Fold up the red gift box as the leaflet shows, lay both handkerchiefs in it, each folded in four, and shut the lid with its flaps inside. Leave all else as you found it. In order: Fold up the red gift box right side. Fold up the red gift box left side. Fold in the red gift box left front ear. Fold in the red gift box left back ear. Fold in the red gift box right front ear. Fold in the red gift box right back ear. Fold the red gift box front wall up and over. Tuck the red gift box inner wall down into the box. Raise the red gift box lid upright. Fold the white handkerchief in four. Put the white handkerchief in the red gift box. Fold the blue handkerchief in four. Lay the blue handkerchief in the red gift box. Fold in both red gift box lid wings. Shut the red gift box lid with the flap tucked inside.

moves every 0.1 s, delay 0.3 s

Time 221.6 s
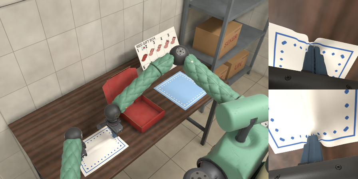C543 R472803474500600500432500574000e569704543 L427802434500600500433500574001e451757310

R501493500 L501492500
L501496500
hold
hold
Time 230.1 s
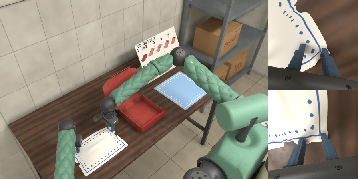C543 R464805490500600500433500574034e570709548 L416805448500600500400500504035e445758326

hold
hold
R502499500500500500497 L502499500500500501496
hold
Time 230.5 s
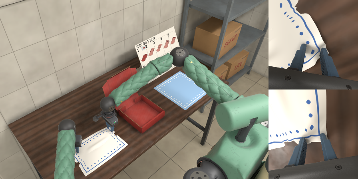C543 R464805490500600500433500574030e570709547 L416805448500600500400500504031e445758326

R501499500 L501498500500500500500
hold
R501499500500500500496 L501499500500500500497
hold
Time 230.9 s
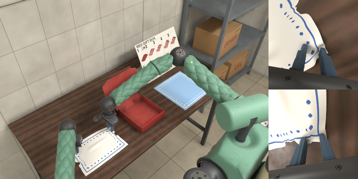C543 R464805490500600500433500574027e570709547 L416805448500600500400500504026e445758326

hold
hold
R501499500500500500497 L501498500500500500496
hold
hold
